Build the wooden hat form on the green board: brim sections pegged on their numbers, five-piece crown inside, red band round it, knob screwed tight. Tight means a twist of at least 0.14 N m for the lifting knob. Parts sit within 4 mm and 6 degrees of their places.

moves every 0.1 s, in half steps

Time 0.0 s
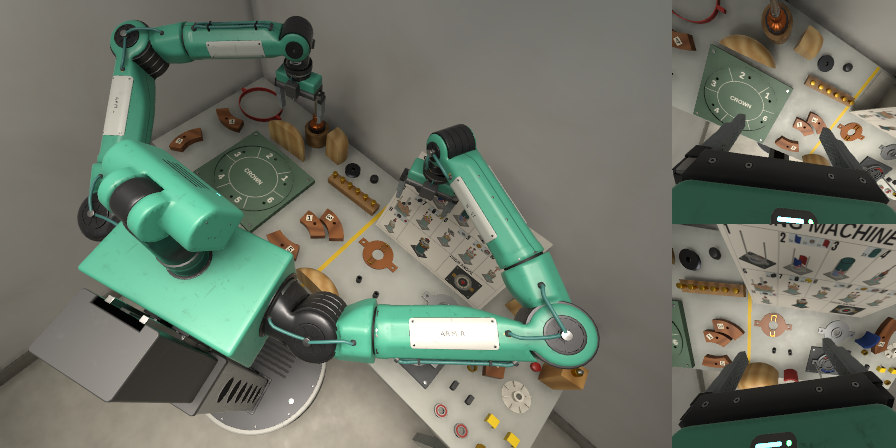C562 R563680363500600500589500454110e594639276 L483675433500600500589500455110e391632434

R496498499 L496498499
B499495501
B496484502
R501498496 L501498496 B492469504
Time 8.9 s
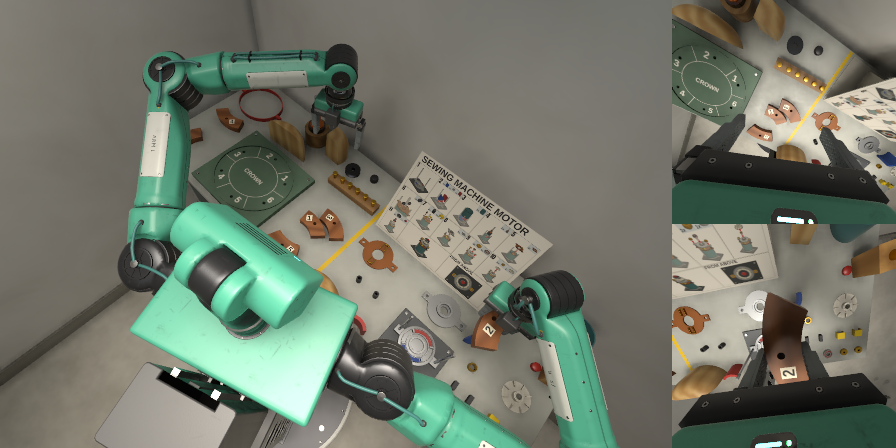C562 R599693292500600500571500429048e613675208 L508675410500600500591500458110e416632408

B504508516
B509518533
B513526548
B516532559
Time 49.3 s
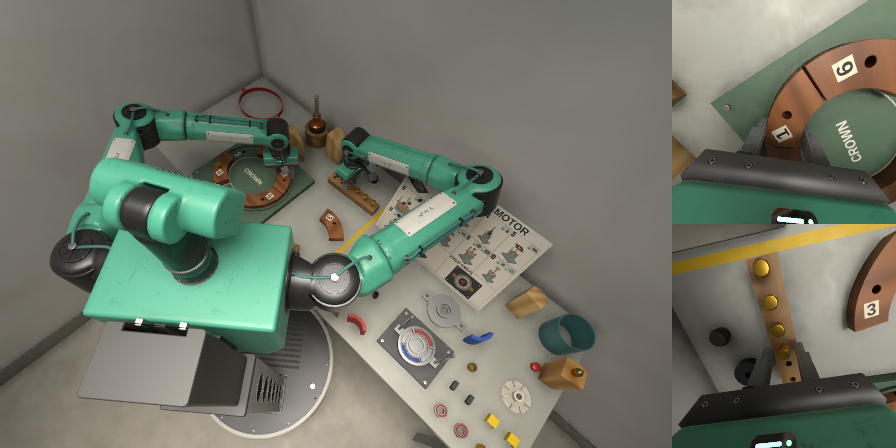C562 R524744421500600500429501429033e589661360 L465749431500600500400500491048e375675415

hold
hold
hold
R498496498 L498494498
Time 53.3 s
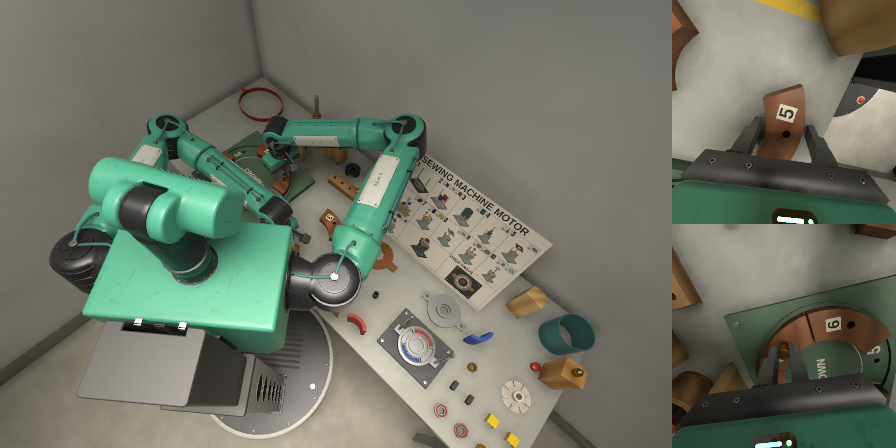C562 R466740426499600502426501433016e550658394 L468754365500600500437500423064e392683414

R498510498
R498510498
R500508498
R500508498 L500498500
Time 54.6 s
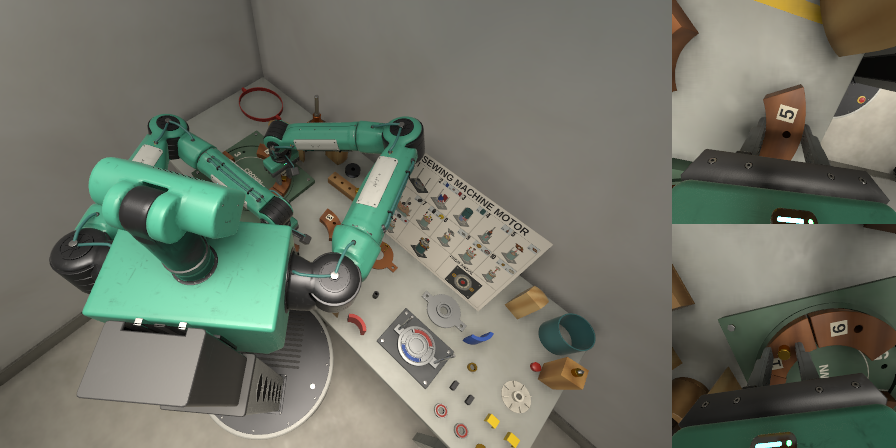C562 R466744426499600502426501433033e550660395 L468754365500600500437500423048e393682414

L498498500500500500490
R500486498 L498492498500500500490
R500470498 L498484498
R509462497 L491472505
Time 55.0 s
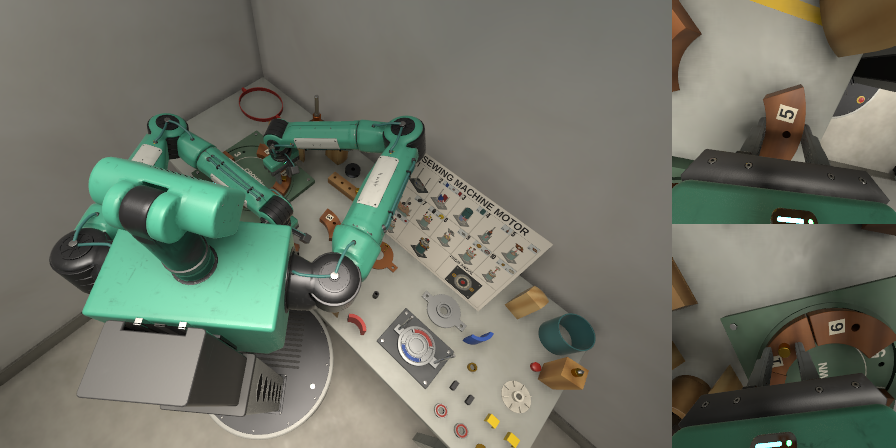C562 R466741426499600502426500433033e550659394 L469753365500600500437500423048e392682414

R525466494 L477458517
R557480489 L455450539
R588490484500498500500e572492455 L431448562
R611496479e591494438 L415454575
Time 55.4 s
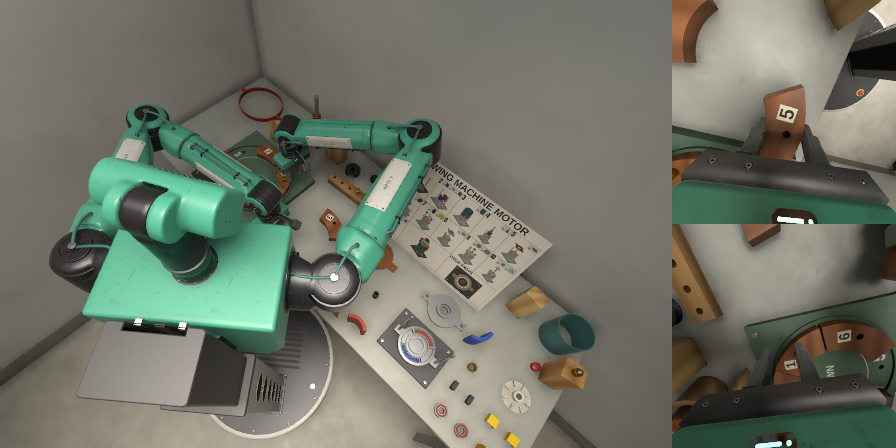C562 R478737424499600502426501432033e561656388 L460743373500600500437500423048e379675415

R619498479498498498500e590500432 L406462582
R623498477498496498500e589504423 L405476584
R623498477e584504416 L403490586
R621498479e577508415 L405498584
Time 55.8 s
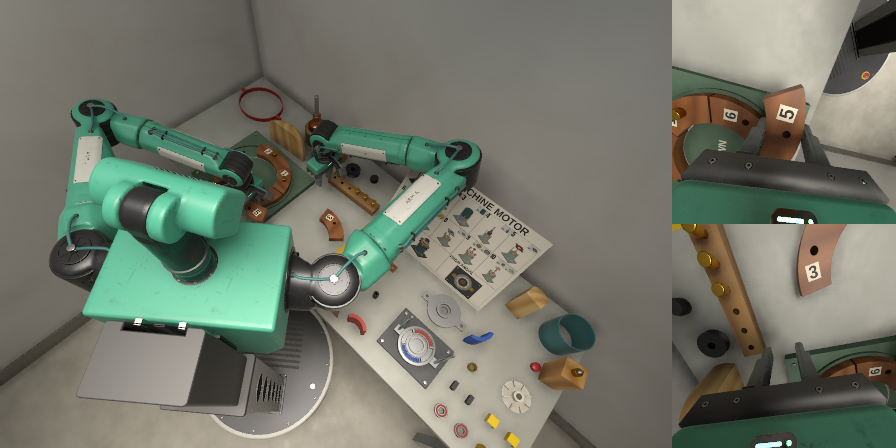C562 R504736419499600501428500431033e580656371 L440738391500600500437500423048e350669411

R617500478498498498500e566510418 L408500580
R602500482498496498500e552508427 L422506570
R581504485 L436516556500498500500
R554506491 L455518537
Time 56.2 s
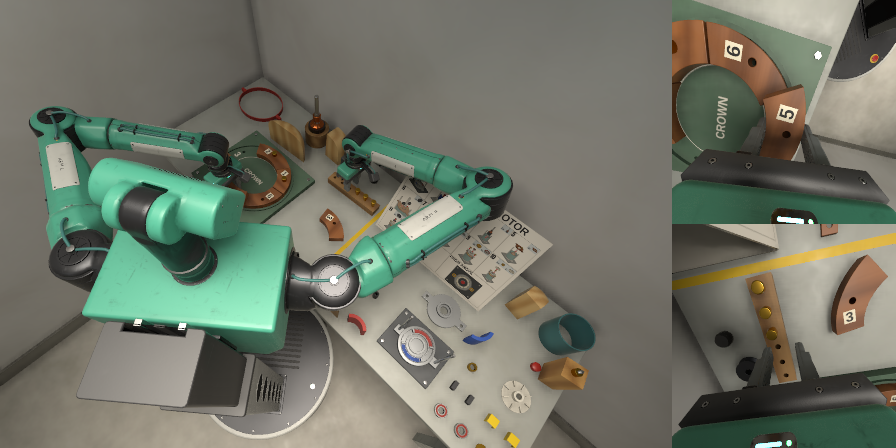C562 R526737415500600501429500429033e593658354 L423740407500600500437500422048e332668402

R532508493 L474512520
R513504496 L489506508
hold
L498498500
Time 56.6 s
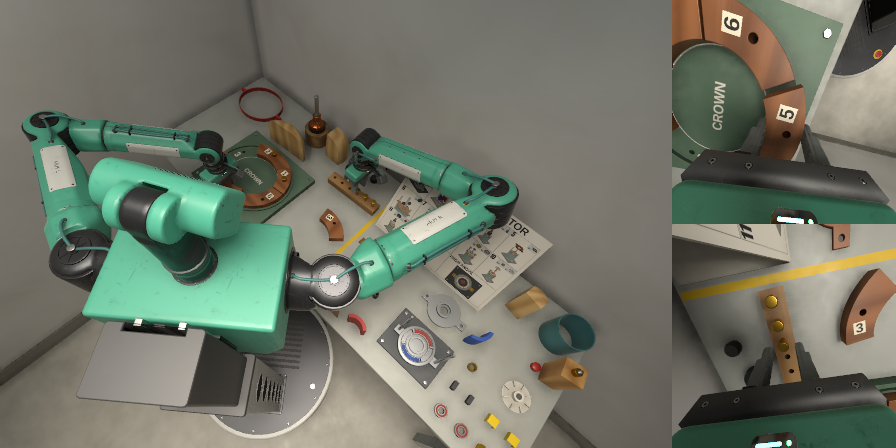C562 R531738414500600500429500429033e594659351 L419742410500600500437500422048e329669401

R498498498
hold
R500502500 L500500498
R500504502 L503502496502498498500
R500506502 L505504497
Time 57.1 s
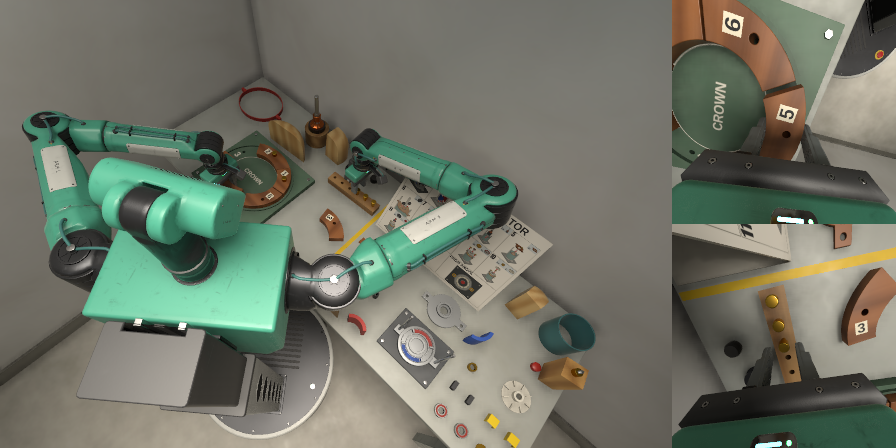C562 R531739415500600500429500429033e594659351 L420742410501600501438501422048e329670401

R498508500 L503504496
R498510500 L500506498
R498510500 L498508498
R498508498 L500508500
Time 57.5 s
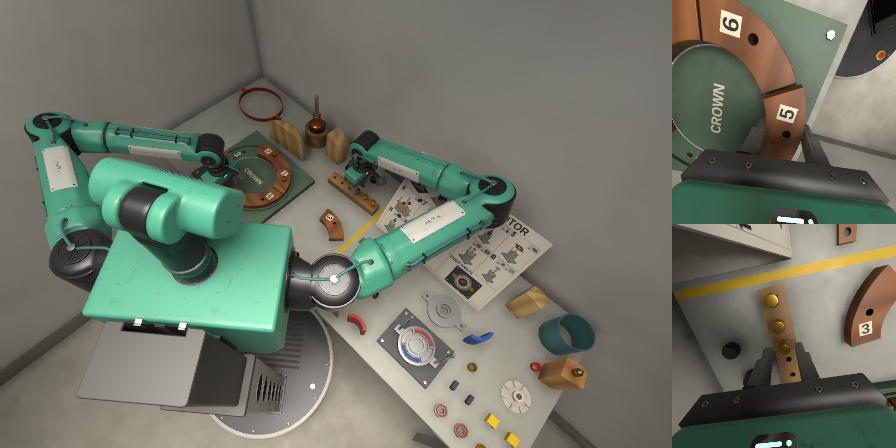C562 R531742415500600500429500429033e594660352 L420744409501600501438501422048e329671401

R498508498 L500506500
R498508498 L502508502
R500510498 L502508502
R500506498 L502508500
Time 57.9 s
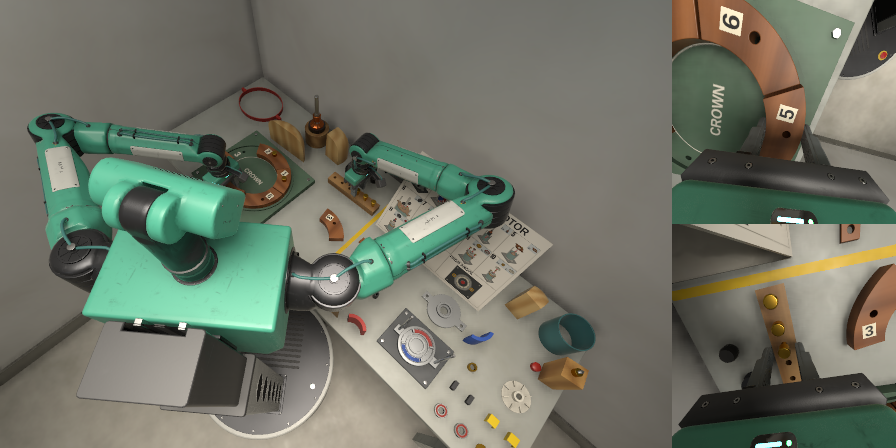C562 R531744415500600500429500429033e594661352 L421746410501600501438501422048e330672401

L502508500
L500508500
R498498500 L500508500
L500510500
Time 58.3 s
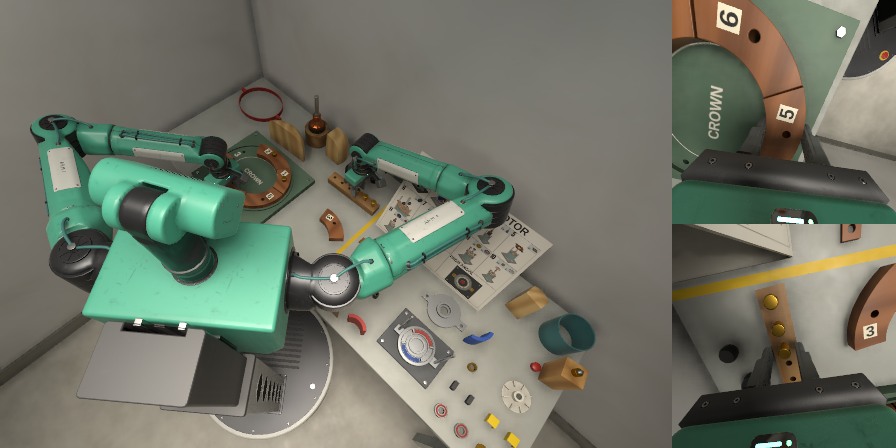C562 R531744415500600500429500429033e594661352 L421748411501600501438501422048e330673401

L498510498
L498506498
hold
hold
L498498498
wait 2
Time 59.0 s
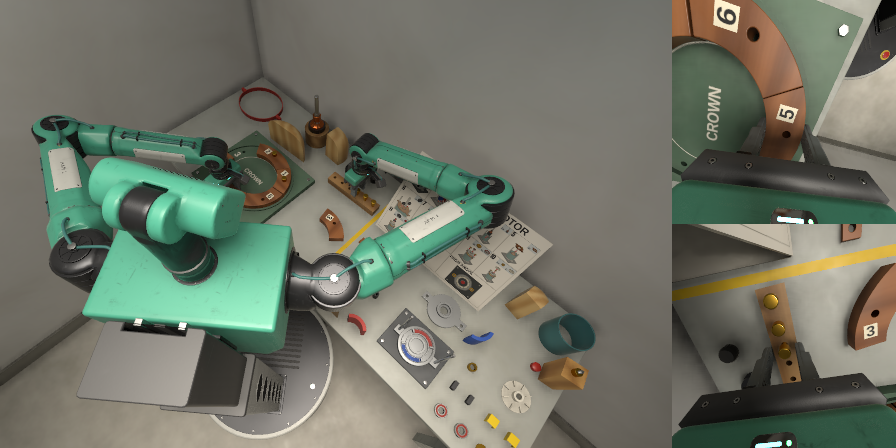C562 R531744415500600500429500429033e594661352 L421749411501600501438501422048e331674402

hold
R498498498500498500467 L498500500500500500515
hold
R498498498500500500500
L500498498
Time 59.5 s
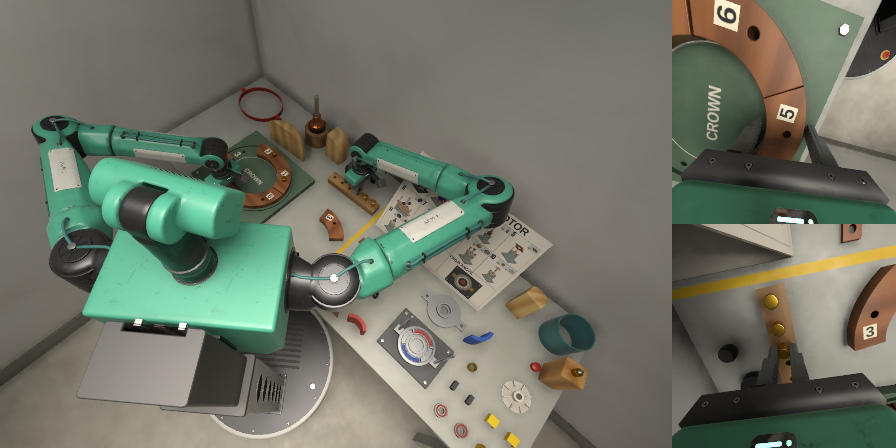C562 R531744415500600500430500429016e594661352 L421749411500600501438501422063e331674402

hold
R500490498 L498492498
R500482498 L498484498
R498468498 L499470496
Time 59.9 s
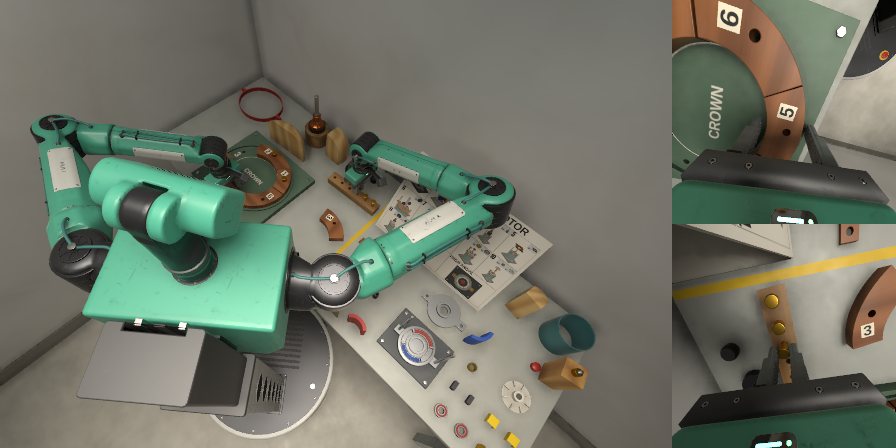C562 R531742415500600500429500429016e594661352 L421747411500600500438501422063e330673401

R496454497 L496456497
R482450497 L482448497
R462452496 L461450494
R426462496 L425458490
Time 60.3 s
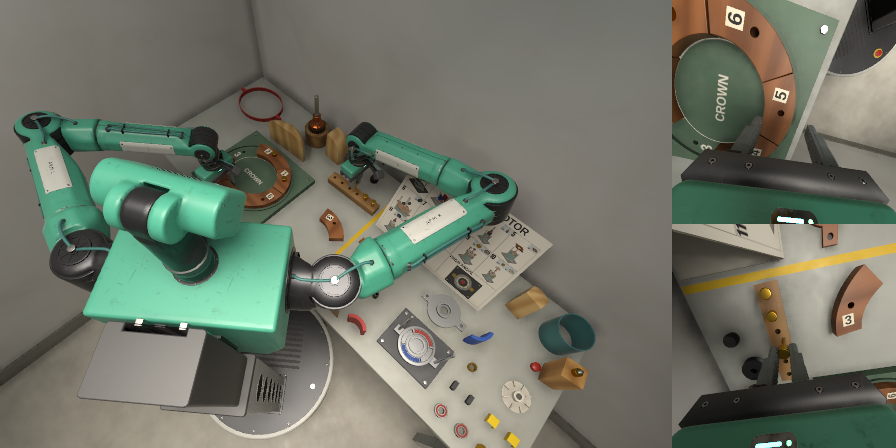C562 R525732415500600500429500429016e593658352 L416737410500600501438501422063e326668399

R395476495500502500500e452476571 L393468487e409480424
R373488494e435478589 L371482485e396486404
R369494493500502500500e424486593 L365492484
R367500493500502500500e418492592 L369498483
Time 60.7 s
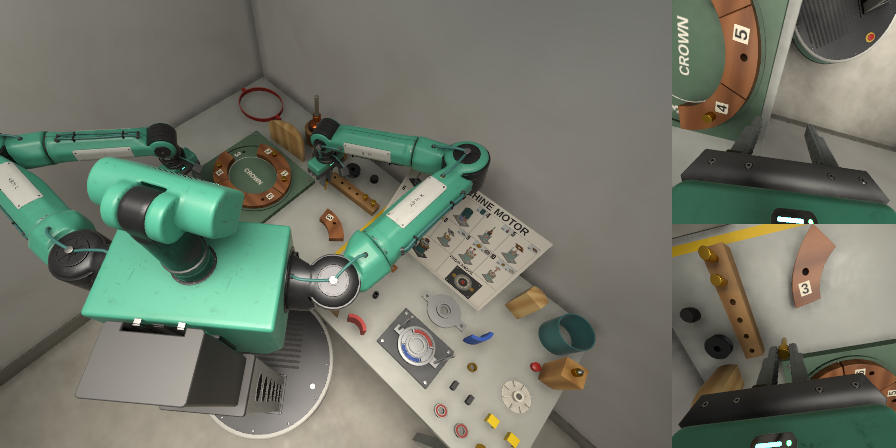C562 R499730414501600500428501430016e581653369 L389734407501600501438501422063e304666379

R369500493e409496588 L377500484
R371500493e404496582 L395500485500500502500
R371500493500502502500e394496576 L419498489
R371498495 L450498494
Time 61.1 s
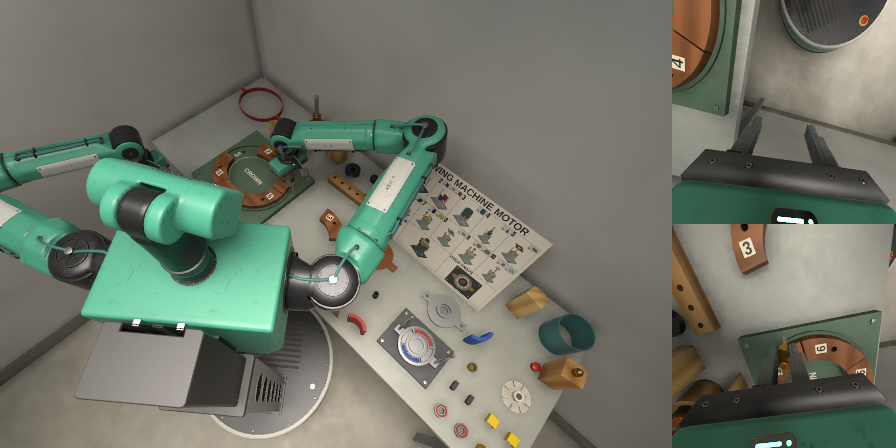C562 R471730413500600500428500431016e560652387 L368734405501600500438501422063e290667357

R371498495502502500500 L474498498
R371500493502502500500 L490498498
R374500492 L498498498
R376498492500502502500
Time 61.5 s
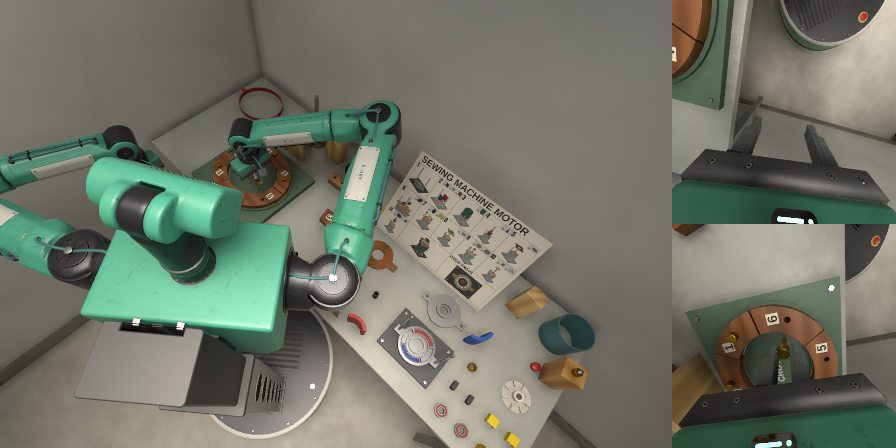C562 R443731413501600500427501432016e535653400 L365734405500600500438501422063e289667353

R382498493e384504526
R400504494502502502500
R424510496
R454512497
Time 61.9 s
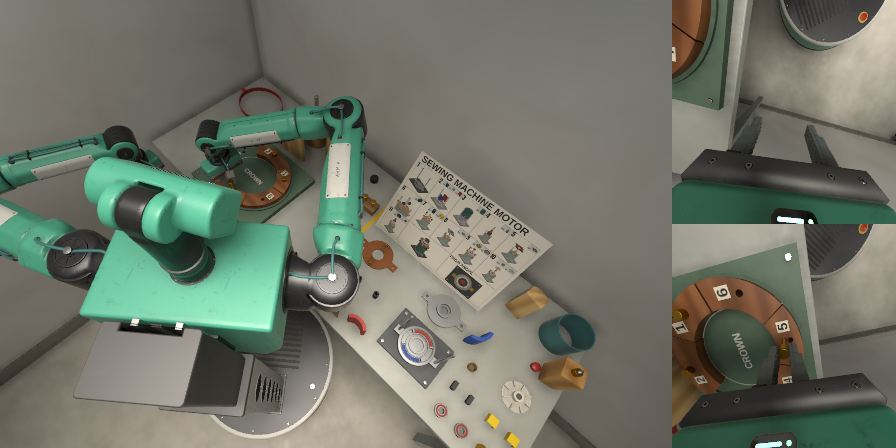C562 R422732412500600500426500433016e514654404 L365734405500600500438501422063e289667354

R476508498
R490502498
hold
R502498498
hold
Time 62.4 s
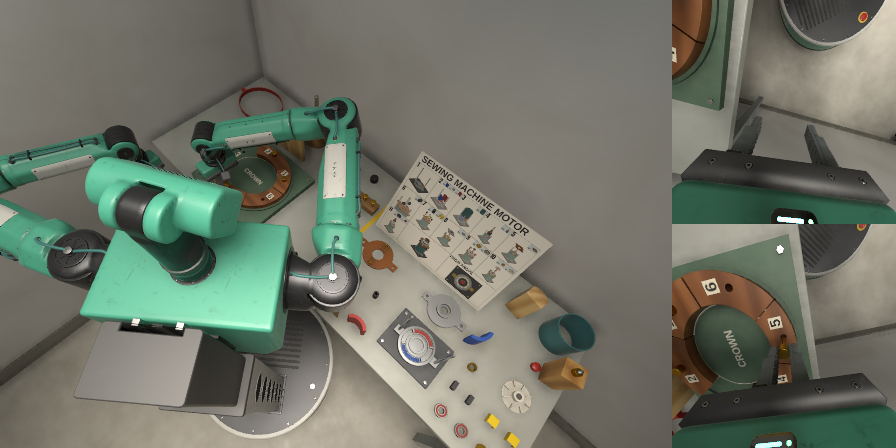C562 R420733412500600501426500433016e510656404 L366734405500600500438501422063e289667354

hold
hold
hold
R504498499 L504496499
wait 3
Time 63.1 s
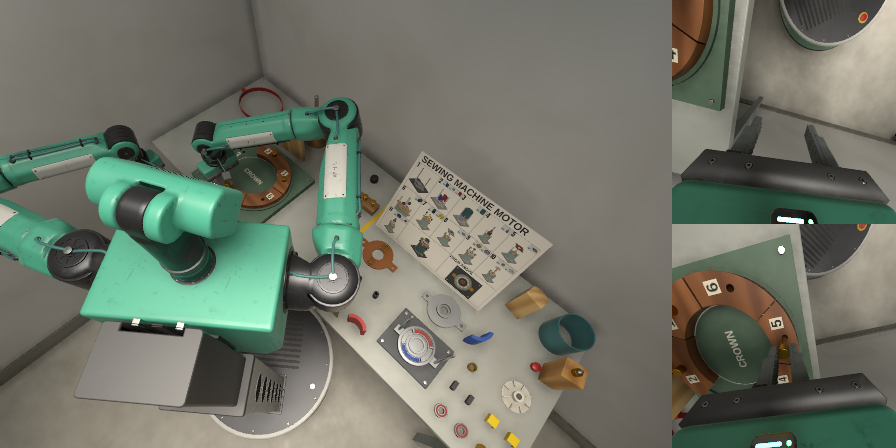C562 R421733412500600501426500433016e511656404 L366734405500600500438501422063e289667354

hold
R503500496502500500500
R503502494504500503500
R503504494
R503508494
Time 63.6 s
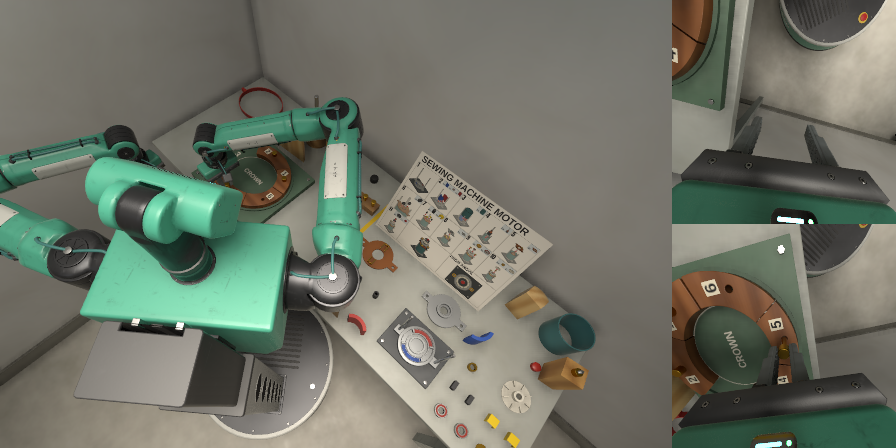C562 R421734412499600502426501433016e511656404 L366734405500600500438501422063e289667354

R502510498
R500510498
R500510498
R502510498
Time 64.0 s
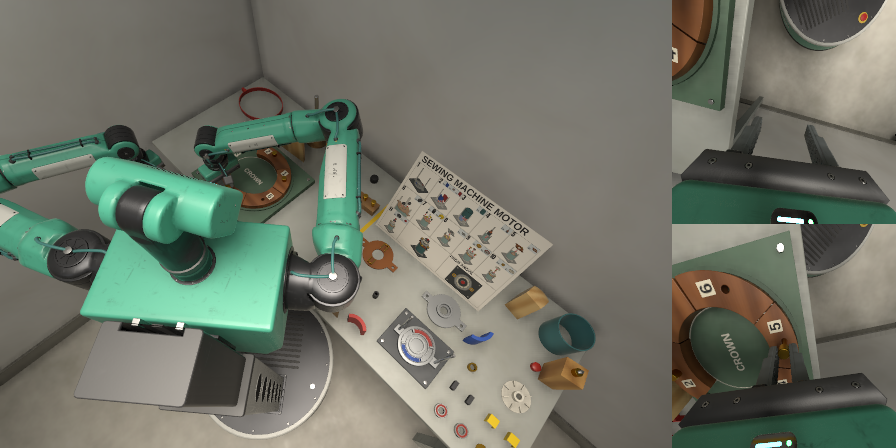C562 R421737412499600502426501433016e511657404 L366734405500600500438501422063e289667354

R502510498
R502510498
R503508496
R503508496
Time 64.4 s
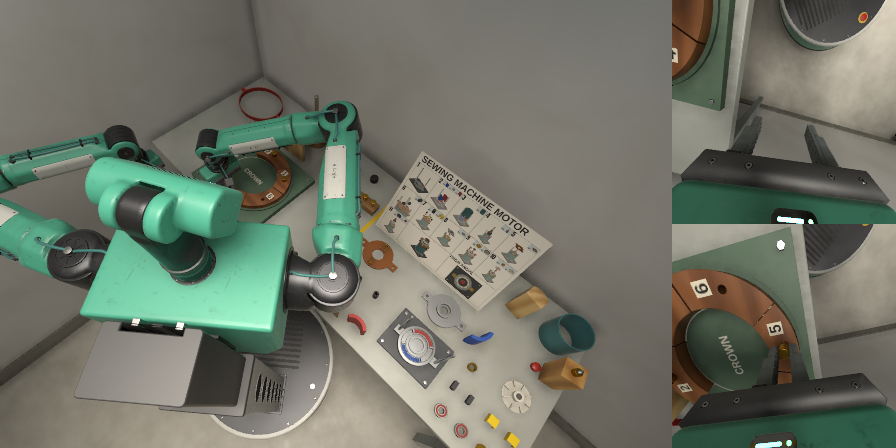C562 R421739412499600502426501433016e511659404 L366734405500600500438501422063e289667354

R500510498
R500510498
R500510498
R502510498
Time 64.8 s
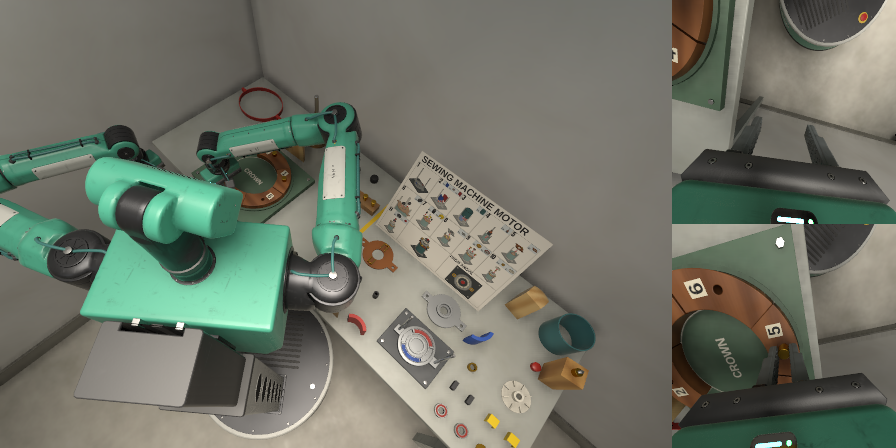C562 R421742412499600502426501433016e510660405 L366734405500600500438501422063e289667354

R502510498
R502508498
R502504498
hold
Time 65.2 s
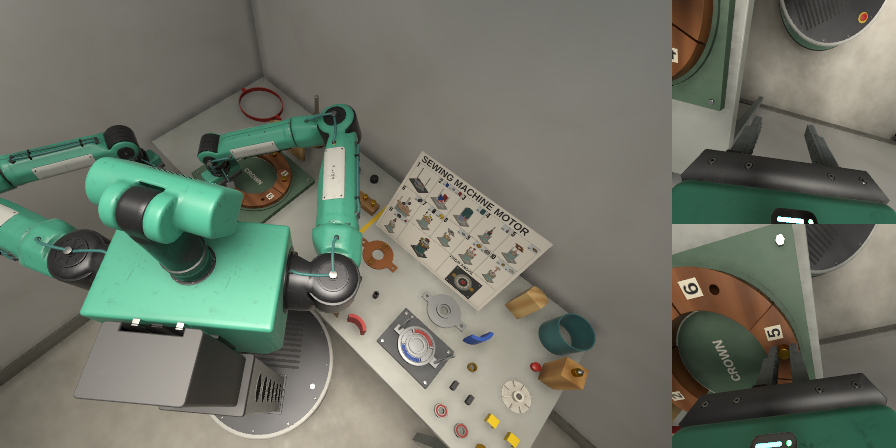C562 R421744412499600502426501433016e510661405 L366734405500600500438501422063e289667354

hold
R502502498500500500514
hold
hold
hold
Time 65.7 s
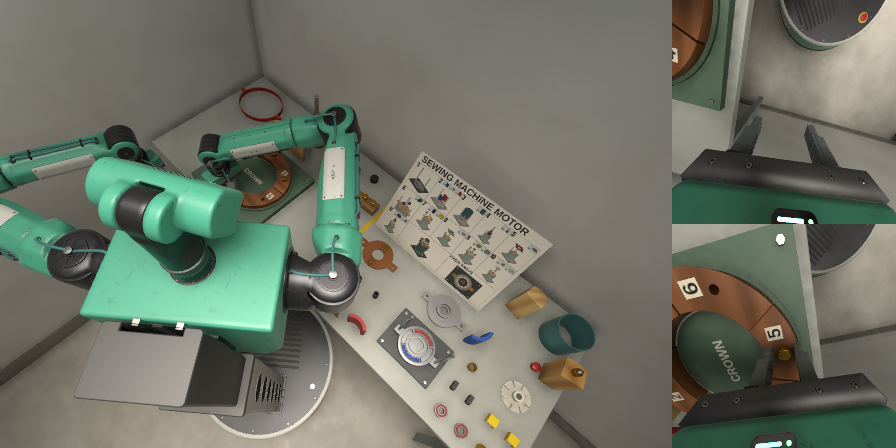C562 R421744412499600502426501433030e510662405 L366734405500600500438501422063e289667354

R500490498
R500472498
R500456498
R503450496
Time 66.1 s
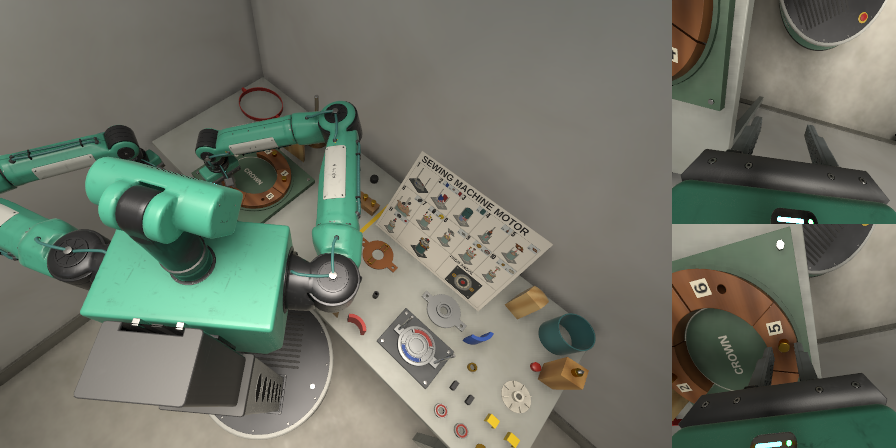C562 R421738412499600502426501433030e511659404 L366734405500600500438501422063e289667354

R503460496
R502478498
hold
hold
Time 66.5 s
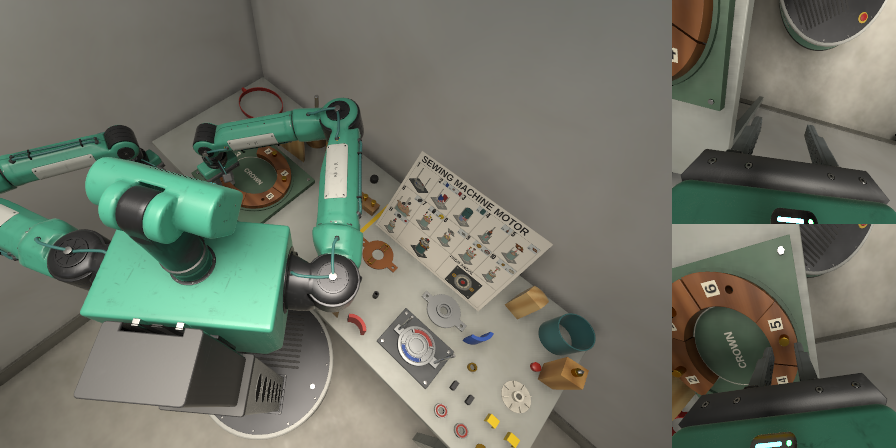C562 R421734412499600502426501433030e511656404 L366734405500600500438501422063e289667354

hold
B499498497
B496492485
B490483469
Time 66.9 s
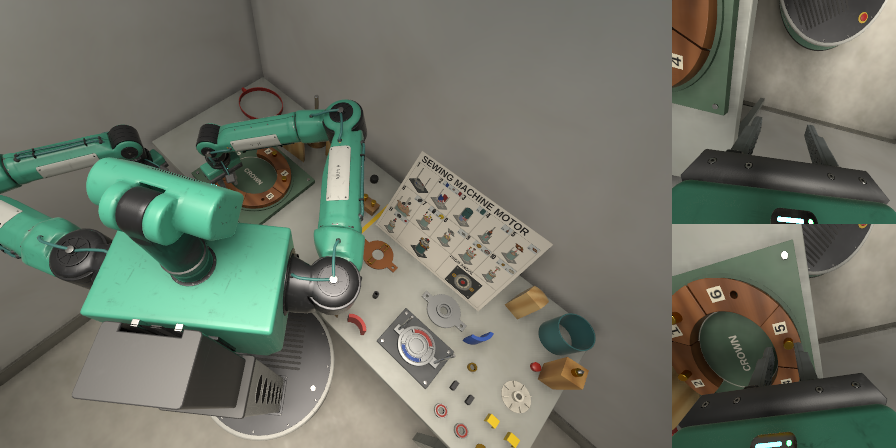C562 R425734411499600502424501435030e514656402 L370734406501600500436501423063e291667356

B484475453
L509494493500500502500 B480469441
B479465434
B478465434
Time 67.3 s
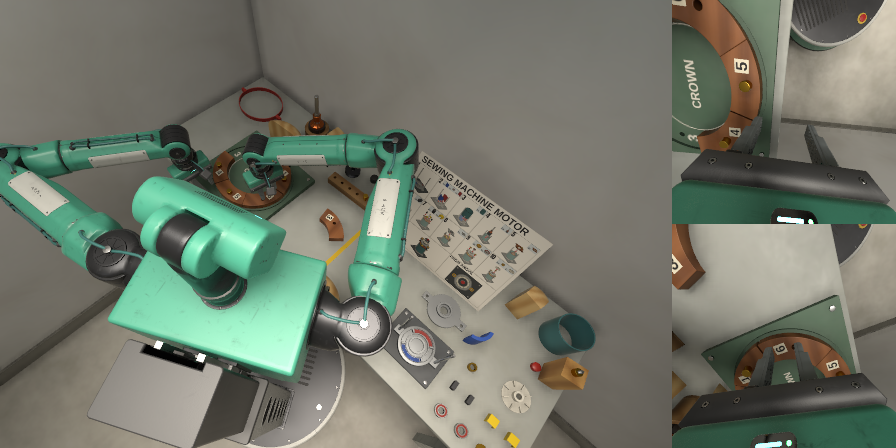C562 R460734402499600502414501449030e543656380 L405733406500600500423500436063e315667371

B480468439
B483473447
B488480461
B493489478
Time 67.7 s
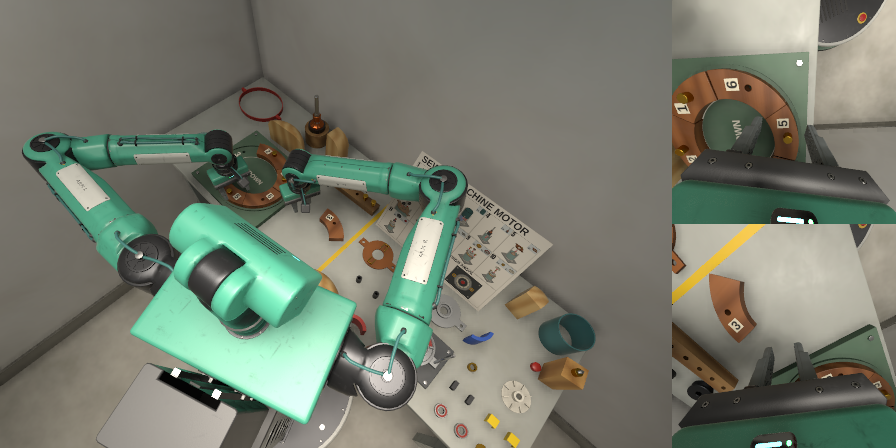C562 R485734390499600503408500462030e566656354 L431733402500600500415500447063e340667381

hold
hold
hold
hold
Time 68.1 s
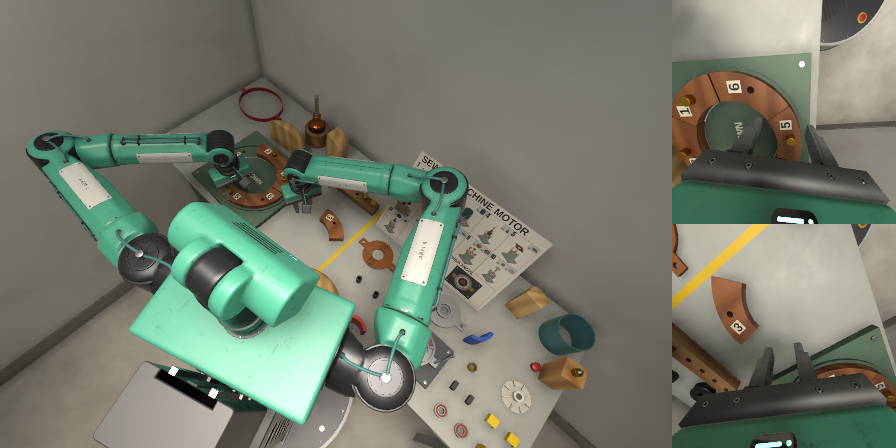C562 R485734391500600502407501462030e567656352 L431734403500600500415500447063e342667382

hold
hold
hold
hold
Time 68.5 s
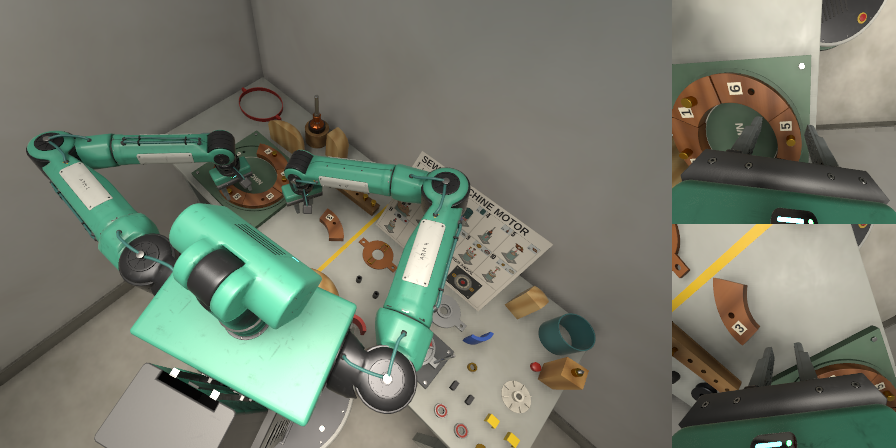C562 R485734390500600502407501462030e568656352 L431734403500600500415500448063e342667382

R518490491500496500539
R540480480500488500500 L505498497
R570468467500480500500 L519500493
R596458457500472500500 L540504488500502500500
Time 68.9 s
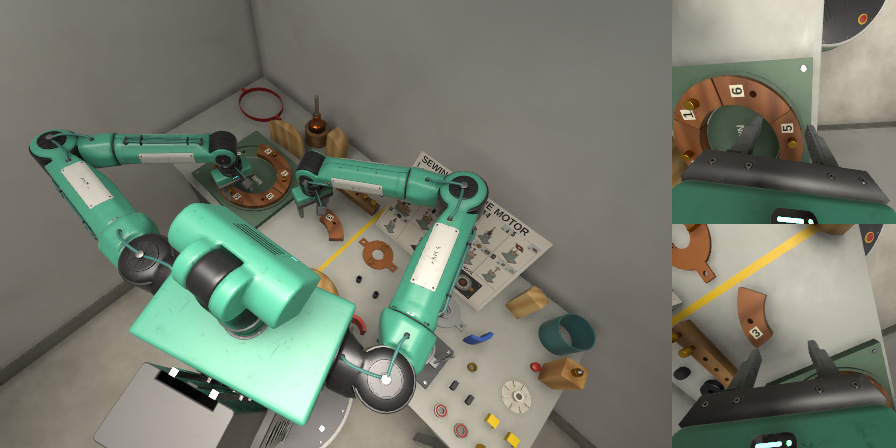C562 R495729386500600503412501453069e576654348 L434734402500600500415500448063e343667383

R611454451500468500500 L572510481500504500500
R618452448500466500500 L601514476500504500500
R620452447498464500500 L618518473500504500500e613504587
R618452446498464500500 L622520471500506500500e625504581
